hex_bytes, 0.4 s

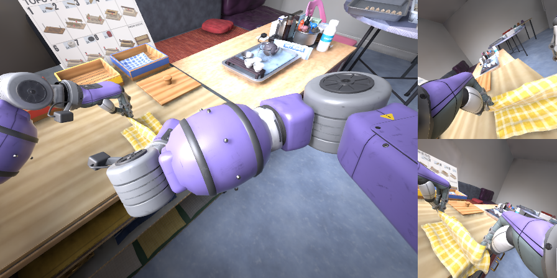R -92 361 283, -14 91 38, 35 -31 88, 0, tips 10 50 122, 22 46 124, 2 53 128, -13 47 121. L -238 361 399, 20 96 19, -54 27 -80, 0, tips 10 -49 122, 22 -48 125, 1 -53 127, -12 -46 122. Base. Head 0 50. Camera 435, 0 77 64, 100 0 0

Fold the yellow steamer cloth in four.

7DE7359077AE7F67FCFFF8008008008008008008008008008008008007D68E89068577F0804FFF800800800800800800800800800800800800800800800800800
